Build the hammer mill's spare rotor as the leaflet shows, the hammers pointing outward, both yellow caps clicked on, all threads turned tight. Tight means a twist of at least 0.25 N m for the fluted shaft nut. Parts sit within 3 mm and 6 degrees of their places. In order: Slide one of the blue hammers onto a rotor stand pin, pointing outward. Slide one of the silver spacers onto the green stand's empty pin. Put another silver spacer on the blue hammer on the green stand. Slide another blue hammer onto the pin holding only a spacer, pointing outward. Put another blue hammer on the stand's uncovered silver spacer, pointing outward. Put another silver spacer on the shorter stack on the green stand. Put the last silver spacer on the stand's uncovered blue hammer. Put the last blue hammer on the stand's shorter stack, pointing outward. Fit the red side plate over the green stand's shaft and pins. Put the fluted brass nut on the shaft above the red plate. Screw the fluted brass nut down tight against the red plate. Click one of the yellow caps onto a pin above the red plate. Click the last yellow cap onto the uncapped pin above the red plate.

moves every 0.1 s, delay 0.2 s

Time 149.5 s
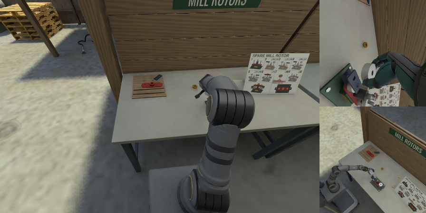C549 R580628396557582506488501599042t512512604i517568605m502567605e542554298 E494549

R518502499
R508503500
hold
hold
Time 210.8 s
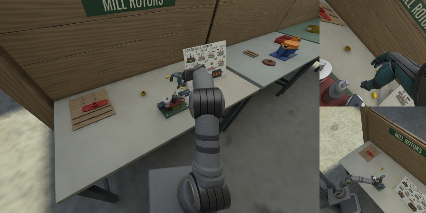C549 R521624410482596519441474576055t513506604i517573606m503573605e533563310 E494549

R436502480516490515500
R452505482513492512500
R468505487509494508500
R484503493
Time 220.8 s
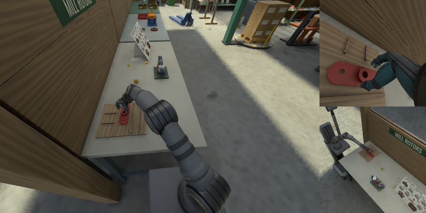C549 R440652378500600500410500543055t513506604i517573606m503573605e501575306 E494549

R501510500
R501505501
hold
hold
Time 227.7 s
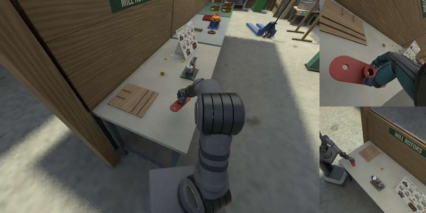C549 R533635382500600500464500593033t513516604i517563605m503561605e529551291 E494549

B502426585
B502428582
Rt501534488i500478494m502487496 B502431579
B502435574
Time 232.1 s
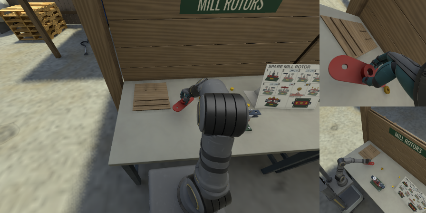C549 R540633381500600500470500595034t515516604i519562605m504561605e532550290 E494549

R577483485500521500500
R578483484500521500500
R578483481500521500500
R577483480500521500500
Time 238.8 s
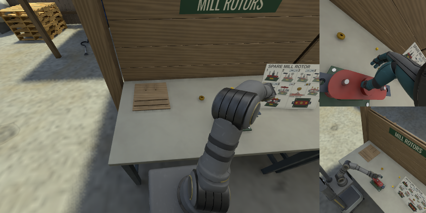C549 R611629371501600499536501593053t513506605i518572606m503572605e546556300 E494549

R457523565
R456522564
R456522562
R458522557501501501500
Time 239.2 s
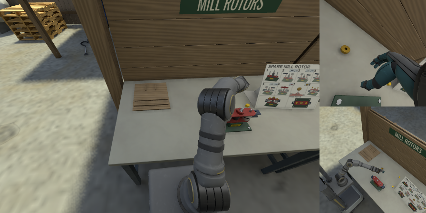C549 R597637392501600499536501593053t513506605i518572606m503572605e541564311 E494549

R462522550
R471520537
R481517525501500500500
R491511513
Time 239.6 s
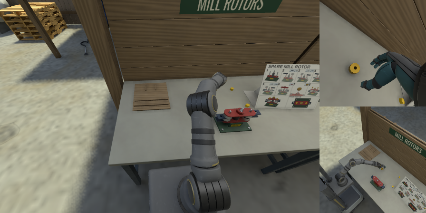C549 R583644411500600499537501593053t513506605i518572606m503572605e536577321 E494549

R497507505
R500503501
hold
hold
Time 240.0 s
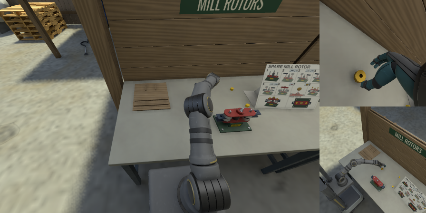C549 R579648416500600500537500593053t513506605i518572606m503572605e535583324 E494549

hold
R500503500t500502500m500499500
R500507500t500507500i499497500m500498500
R500514501t500502500i499500500m500499500
R501519501t500499500i500499500
R501522501
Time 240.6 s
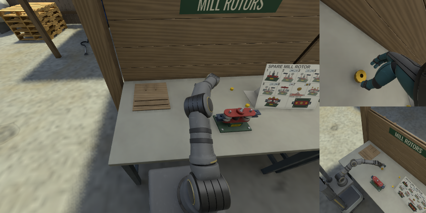C549 R579649416500600500536500593051t513508605i518572606m503571605e535583324 E494549

R500522501
R500519500
R500517500
R500512500
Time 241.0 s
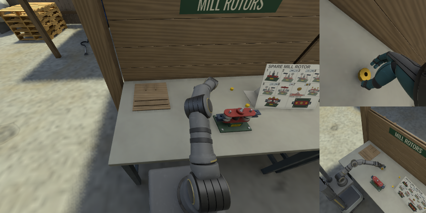C549 R579656416500600500537500593050t513508605i518571606m503571605e536586325 E494549

R500508500e498506502
hold
hold
R500500500
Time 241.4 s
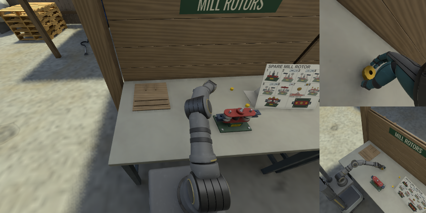C549 R579661416500600500536500593051t513508605i518571606m503571605e536588326 E494549

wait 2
Rt500505500i500496500m500495501
hold
Ri500496500m500495500
Rt500504500i500495500m500494500
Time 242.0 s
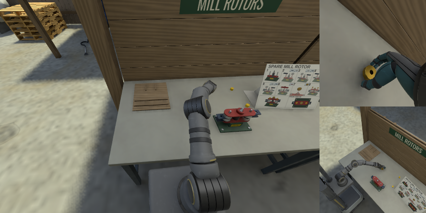C549 R579662416500600500536500593049t513508605i518570606m503570605e536589326 E494549

Rt500504500i500495500m500494500
Rt500504500i500494500m500495500
Rt500504500i500494500m500499500
Rt500499500i500496500
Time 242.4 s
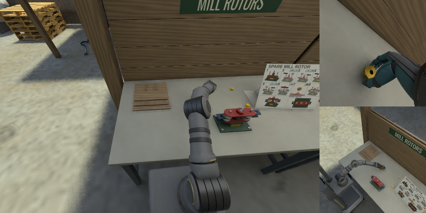C549 R579662416500600500536500593037t513514605i518564606m503563606e536589326 E494549

Rt500506499i500496499m500497499
Rt501513498i499493498m500495498
Rt501511499i499495499
Rt501509499m501497499
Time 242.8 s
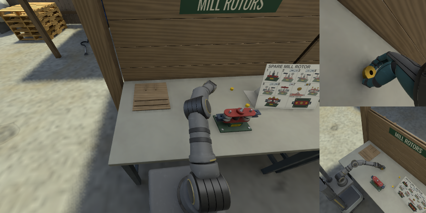C549 R579661416500600500536500593036t513513605i518561606m503562606e536589326 E494549

Rt501510498i500494498
Rt500512498i500492498m501496499
hold
Ri500493499
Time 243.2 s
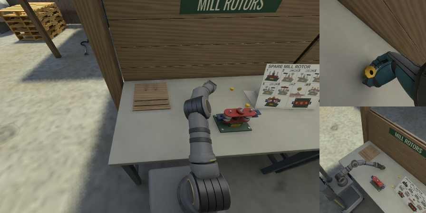C549 R579662416500600500536500593034t513515605i518561606m503561605e536589326 E494549

hold
hold
R500496500
R500492500
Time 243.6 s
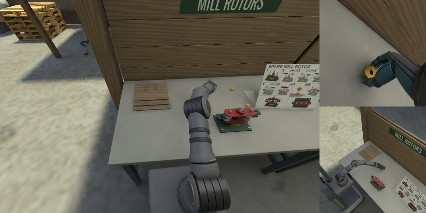C549 R579662416500600500536500593033t513515605i518561605m504561605e536589326 E494549

R499483499501499500500
R496473498502497499500
R487462495504493499500
R477454491507489498500t502513497i499492498m500495499
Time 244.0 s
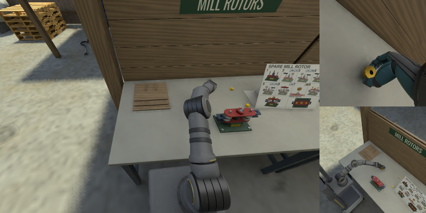C549 R579660416500600500536500593033t513515605i518561605m504561605e536588326 E494549

R464448486510483498500t502515497i499491498m500494499
R454447481514477497500t502516497i499490498
R447449477516472498500e514442449
R443453475518470499500m500494498e520451448
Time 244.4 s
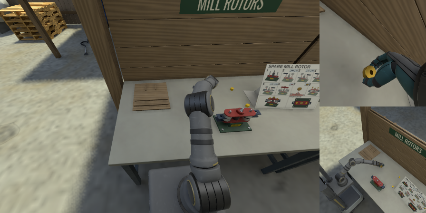C549 R573646414501600508525492596033t513515604i518561605m503561605e534574319 E494549

R441458474518469501500
R441464474519469502500
R442471473519468504500
R444477474519468505500
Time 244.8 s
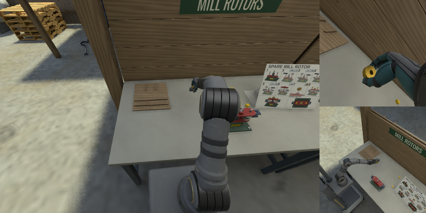C549 R554629407497596527493473596033t514515604i518561605m503561605e539557302 E494549

R449487476517470507500
R455494479515474507500
R466502483511480507500
R477504489507486505500
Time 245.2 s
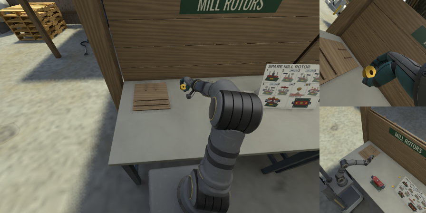C549 R534621398480588543462452579033t514515604i518561605m503561605e541552293 E494549

R489504494504492503500
Rt500516497
hold
hold
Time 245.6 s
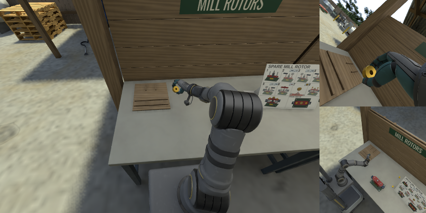C549 R524621394466582547451442565033t514515605i518560605m503561605e542552294 E494549

hold
B500496500
B499488500
B499478499
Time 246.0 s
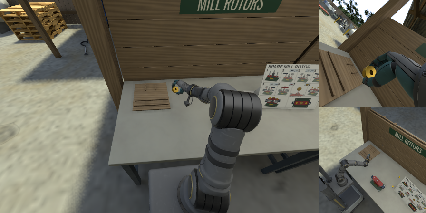C549 R523622393465581547450441564033t513515605i518560605m503561605e542552295 E494549

B499469499
B498461499
B498454499
B497447498
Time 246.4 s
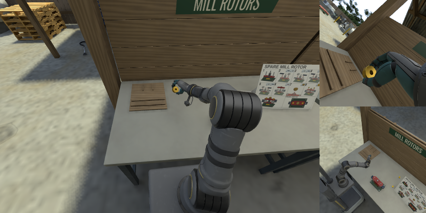C549 R524621393465581547450441564033t513515605i518560605m503561605e542552295 E494549

B497441498
B497435498
B497431497
Rt499517497 B496427497
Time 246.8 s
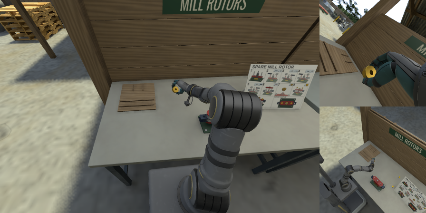C549 R524622393465581547450442564033t513515605i518560605m503561605e542552295 E494549

B496426497
B496425498
B497425498
B497426498
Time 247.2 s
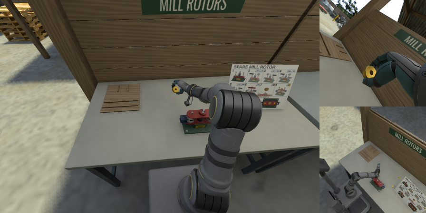C549 R524622393465581547450441564033t512515605i518560605m503561605e542552295 E494549

B497428497
B496432497
Rt502517497 B496437498
B497443499
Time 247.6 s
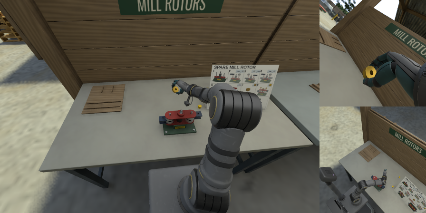C549 R523622393465581547450441564033t512515605i518560605m503561605e541552295 E494549

B498449499
B498456498
B498464498
B499473499
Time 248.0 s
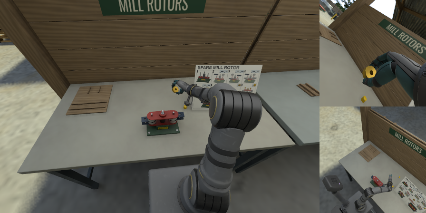C549 R523622393465581547450441564033t512515605i518560605m503561605e541552295 E494549

B499482500
B500491500
hold
hold
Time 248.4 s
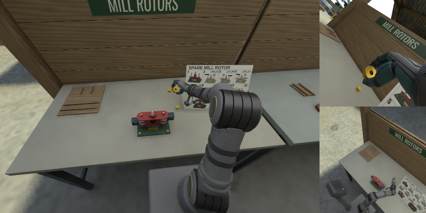C549 R523622393465581547450441564033t512515605i518560605m503561605e541553295 E494549

hold
hold
R497499497499497499500
R492498492497493497500
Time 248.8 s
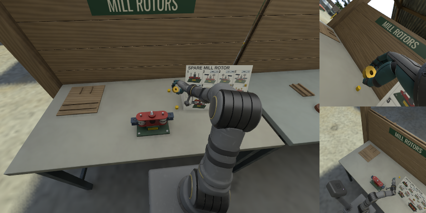C549 R524622393465581547450441564033t512515605i518560605m503561605e542552295 E494549

R482497484494486494500
R474496476491480491500
R467496469489474488500
R463496464488470485500
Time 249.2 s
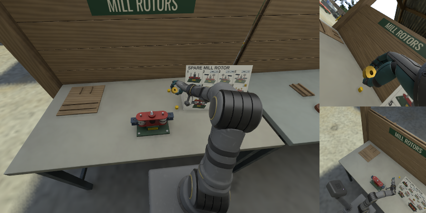C549 R521621391465583542444445562033t512515605i518560605m503561605e541552294 E494549

R461496461489468483500
R460495460490467482500
R460495459492467481500
R461496458494468480500
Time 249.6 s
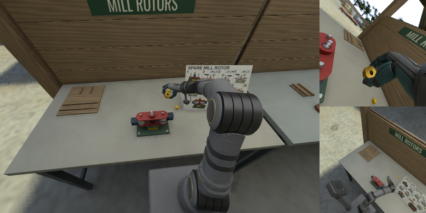C549 R509621379469593520419463545033t512515605i518560605m503561605e539551291 E494549

R463497459496469481500
R467499462497471482500t502517496
R474501470498477486500
R481504479499483490500
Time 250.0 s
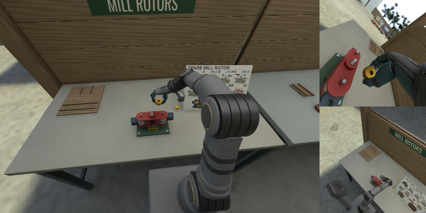C549 R496620364487599504402487513033t512515605i518560605m503561605e535549289 E494549

R490505488500491494500
R496505495
R499503498500499499500
hold
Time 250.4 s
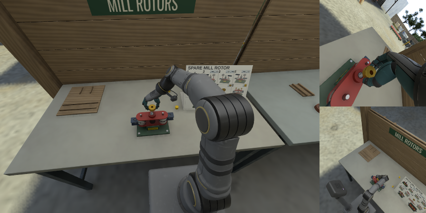C549 R489621355501600501400501490033t513515605i518561605m503561605e532549288 E494549

R500500500
hold
hold
R501500501
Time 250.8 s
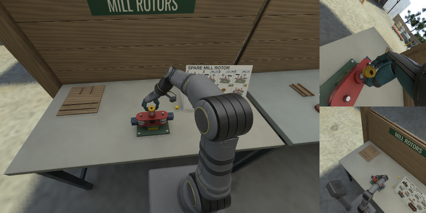C549 R489622355502600501401502489033t513515605i518561605m503561605e532549288 E494549

R500501501
R500502501
R500504500
R500505500
R500506500
R501506500
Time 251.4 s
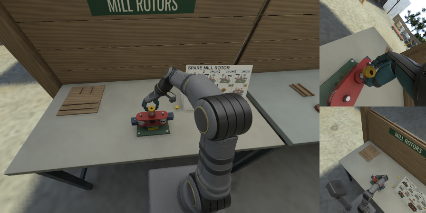C549 R489623355502600501401502489033t513515605i518561605m503561605e532550289 E494549

R501506500
R501505500
R501505500
R501505500
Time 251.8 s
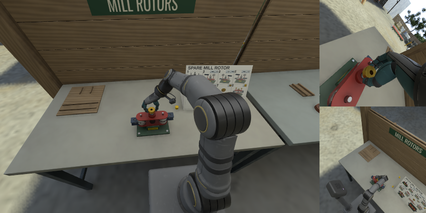C549 R489625355501600501401502489033t513515605i518561605m503561605e531550289 E494549

R501504500
R500503500
hold
hold
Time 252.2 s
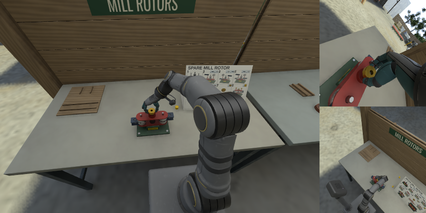C549 R489627355501600501401502489033t513515605i518561605m503561605e531550290 E494549

hold
R501500500500501500500
R501500500500509500500
R501500501500520500500
R501500501500537500500
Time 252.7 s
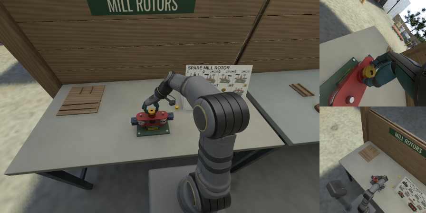C549 R489627355501600501401501490033t513515605i518561605m503561605e531550290 E494549

R501500500500550500500
R501500500500557500500
R501501500500557500500
R502501500500552500500
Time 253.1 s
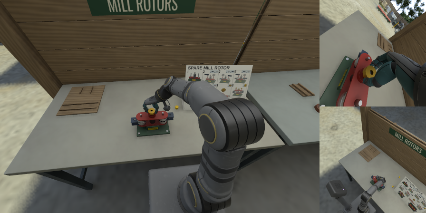C549 R489627355502600501406502533033t513516604i518561605m503561605e532547283 E494549

R502501500500545500500
R501501500500540500500
R501501499500538500500
R501501499500537499500
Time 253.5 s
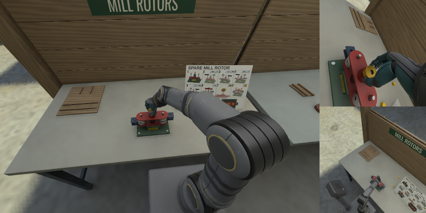C549 R489627355502600499440501580033t512517604i518562605m503562605e534545272 E494549

R501501499500538499500
R501500500500540499500t502514497i499488497
R502500500500547499500
R502500500500553499500
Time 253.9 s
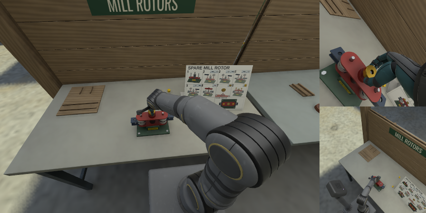C549 R488627355501600499480502598033t512517604i518562606m503563605e533545270 E494549

R502500500500550499500
R501500500501540499500
R501500499500524499500
hold
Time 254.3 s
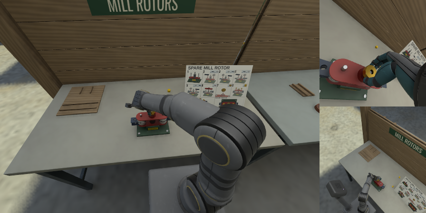C549 R489627355500600498536502593033t513517604i519562605m503562605e529546276 E494549

hold
hold
R501499500500500500500
hold
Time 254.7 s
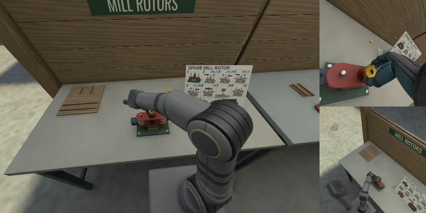C549 R488628355500600499550501587033t513517604i519562605m503562605e527547279 E494549

hold
hold
R501499500500500500500
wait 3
Rt502513497
Rt501506499i499494499m500496499
Rt500499500i500501500m500501500
hold
Rt500499500i500502500m500502500
R501500500t500498500i500502500m500502500
Rt500497500i500503500m500503500
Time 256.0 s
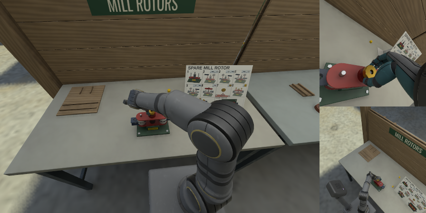C549 R488627355500600499549501587036t513515604i519564605m503564605e527547279 E494549

Rt500494500i500506500m500506500
Ri499505500m501504500
Ri499503500
hold
hold
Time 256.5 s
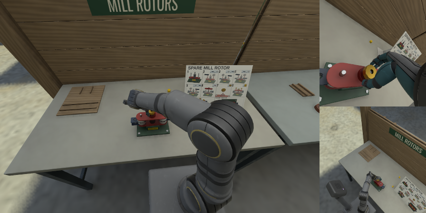C549 R488627355500600499549501587047t513510604i518570605m503569605e527547279 E494549

hold
R501500502
R505501507
R508503512500500499500
R504503516
R498502517
R497501519
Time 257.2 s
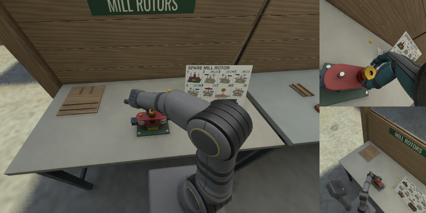C549 R490628357500600499549501587049t513509604i518570605m503569605e527547280 E494549

R501500521t502508501
R510501519t501510501
R517501515t499512500
R521500507t496514500
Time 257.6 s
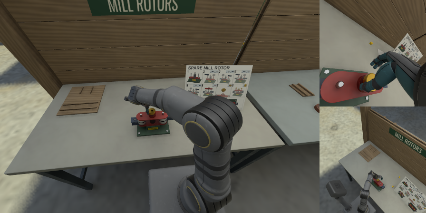C549 R489628362501600499549501587056t514501604i518570605m503569605e525549285 E494549

R523500499t492513500
R521501490500500500500t490509500
R515502483t488501500
R504502479t486494500
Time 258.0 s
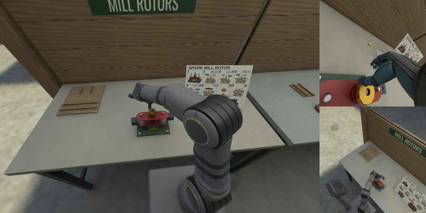C549 R493628366501600499550500587043t524515604i518570605m503569605e527549284 E494549

R495502479t487489500
R487502483t492485500
R482501490t498483501
R481501499t501485501
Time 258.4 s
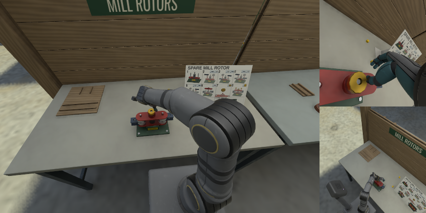C549 R496628361500600499550501586034t507523603i518570605m503569605e528547280 E494549

R481500507t504489501
R486500513t508495501
R492500518t511500501
R501500519t513504501
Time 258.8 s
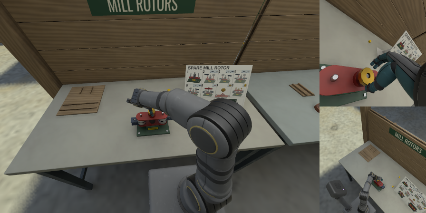C549 R491629359501600499550500587054t501504603i518570605m503569605e526548282 E494549

R510500519t511509501
R517501514t506511500
R521500507t499513500
R522500498t496512500
